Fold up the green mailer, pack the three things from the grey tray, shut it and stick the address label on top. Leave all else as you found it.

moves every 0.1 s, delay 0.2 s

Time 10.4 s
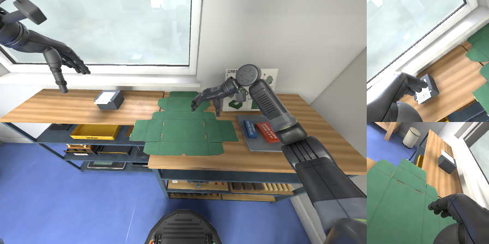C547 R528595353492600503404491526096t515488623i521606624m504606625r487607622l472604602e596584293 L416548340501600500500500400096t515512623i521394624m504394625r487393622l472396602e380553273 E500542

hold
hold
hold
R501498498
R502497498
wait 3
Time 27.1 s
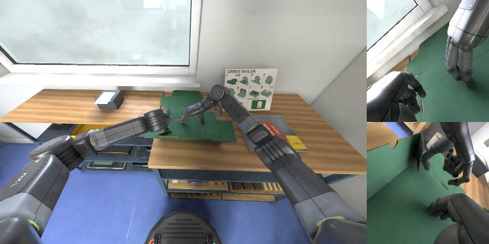C547 R516625364498600507400497501092t513492624i521600625m503600624r487601622l472600605e578589298 L483621355500598518501518402036t516488613i515418614m506457574r490460566l478461559e410585293 E500542

Lt500501500
L500500500
L494497512
L487494524e496489503
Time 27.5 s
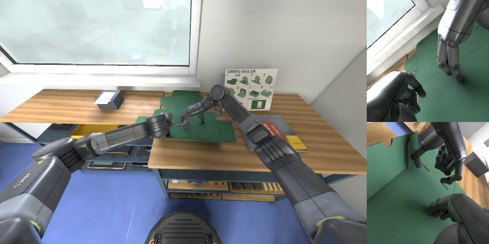C547 R516625364498600507400497501092t513492624i521600625m503600624r487601622l472600605e578589298 L484622352500598518501518402036t516488613i515418614m506457574r490460566l478461559e410586292 E500542

L477496529
L470499526t499500500
L462499514505500500500
L460497503509500500500
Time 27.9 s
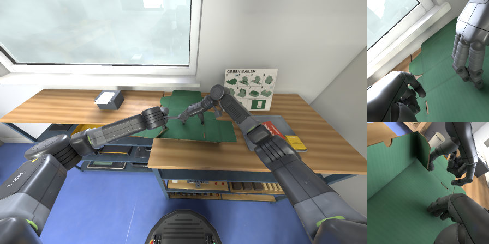C547 R516625364498600507400497501092t513492624i521600625m503600624r487601622l472600605e578589298 L474620363500598518501518402037t516489613i515418614m506457574r490460566l478461559e406582292 E500542

L473497498507500500500
L490498499503500500500
hold
L501500501
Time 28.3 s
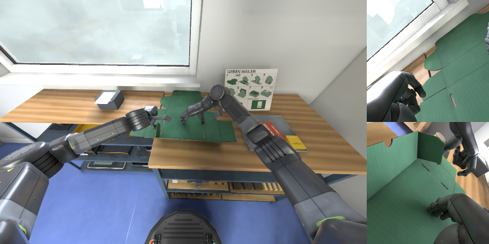C547 R516625364498600507400497501092t513492624i521600625m503600624r487601622l472600605e578590298 L465620363500597526501526403037t515489613i515418614m506457574r490460566l478461559e398582285 E500542

hold
hold
L500500506500507501500
L499500512499514501500
